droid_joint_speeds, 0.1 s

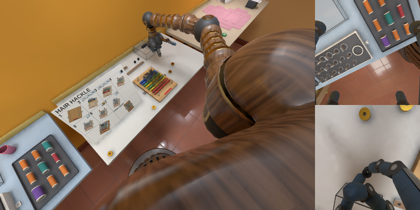R joints 46 84 -102 60 78 -84 -56, 803 -536 89, -7 -25 -97, 27 93 -26, 103, tips 0 -148 155, 16 0 179, 0 -26 114, -19 0 180. L joints 104 91 -76 118 97 -101 135, 413 621 336, 0 0 -100, 50 -87 0, 195, tips 0 110 179, 110 0 179, 0 -110 179, -110 0 179. Torso joints 340. Base. Camera 90 -36 766, 40 -27 -88, -56 -83 0

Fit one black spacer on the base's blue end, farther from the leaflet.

[0.00, 0.03, 0.02, 0.24, 0.12, -0.21, 0.85, 0.48, 0.000, 0.000, 0.000, 0.000, 0.000, 0.000, 0.000, 0.000, 0.000, 0.000, 0.000, 0.000, 0.00, 0.02, 0.02, -0.01, 0.03, -0.01, 0.00, 0.00, 0.000, 0.000, 0.000, 0.000, 0.000, 0.000, 0.000, 0.000, 0.000, 0.000, 0.000, 0.000, -0.016, 0.000, 0.000, 0.00]
